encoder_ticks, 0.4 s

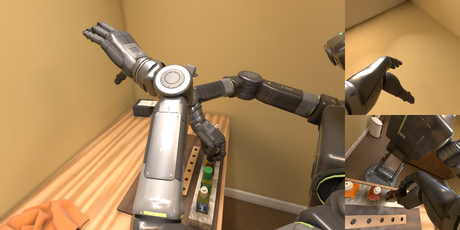R joints 112 -4 -91 68 136 -104 -102, 388 83 149, 1 -4 -100, -100 -1 -1, 22, tips 15 29 124, 23 66 125, 6 65 125, -10 43 56, -22 42 51. L joints 103 59 -55 113 19 -56 60, 604 275 487, 94 0 -34, -34 0 -94, 96, tips 15 12 123, 21 -106 124, 4 -106 125, -13 -107 122, -28 -104 102. Torso joints 174. Camera 199 528 574, 55 -68 -49, -78 -62 -2
3318,1999,1015,2823,3597,862,888,22,15,29,124,23,66,125,6,65,125,-10,43,56,-22,42,51,3221,2714,1427,3334,2270,1406,2735,96,15,12,123,21,-106,124,4,-106,125,-13,-107,122,-28,-104,102,174

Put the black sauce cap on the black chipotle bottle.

3306,2000,1011,2828,3586,869,886,6,16,46,119,23,57,122,6,57,122,-10,43,56,-21,41,51,3221,2714,1427,3334,2270,1407,2735,96,15,12,123,21,-106,124,4,-106,125,-13,-107,122,-28,-104,102,174
